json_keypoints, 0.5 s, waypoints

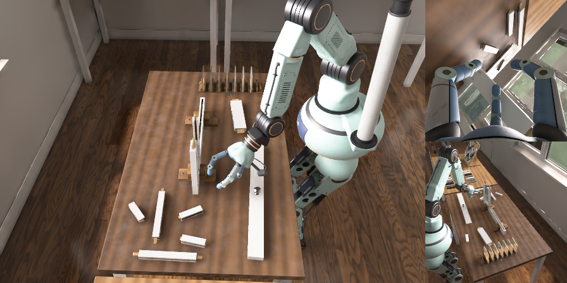R 419 362 136, 63 41 -66, 60 28 75, 59, tips 0 -38 147, 33 19 147, -32 19 147. Base. Camera 421 1102 1097, 2 -69 -72, -100 -3 0
{"arm": {"points": [343.7, 312.6, 215.2, 395.1, 350.3, 106.0, 443.0, 372.8, 165.2], "thumb": [0.0, -37.8, 147.0], "index": [32.9, 18.9, 146.8], "middle": [-32.2, 18.7, 146.8]}, "base": [0.0, 0.0, 0.000]}

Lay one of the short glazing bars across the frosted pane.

{"arm": {"points": [381.5, 363.0, 218.1, 418.6, 382.8, 98.8, 444.2, 443.8, 143.6], "thumb": [0.0, -37.2, 146.5], "index": [33.1, 19.2, 146.9], "middle": [-31.8, 18.2, 146.3]}, "base": [-0.1, 0.2, 0.000]}
